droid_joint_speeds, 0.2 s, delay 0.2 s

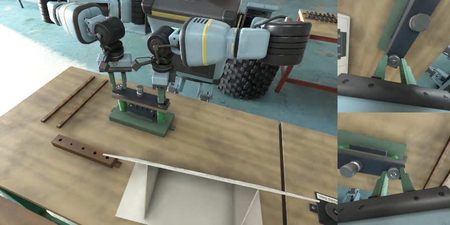R joints 128 48 -93 127 99 -89 54, 393 -183 156, 0 0 -100, 42 -91 0, 29. L joints 135 13 -100 109 105 -79 17, 393 -7 157, 0 0 -100, -97 -24 0, 29. Torso joints 406. Base. Camera 895 190 617, -67 -22 -71, -35 94 4

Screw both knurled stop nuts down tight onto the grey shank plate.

[0.09, 0.00, -0.01, 0.00, 0.06, -0.01, 2.08, 0.83, -0.03, 0.01, 0.12, 0.01, -0.03, -0.12, -2.01, 0.83, -0.018, 0.000, 0.000, 0.00]
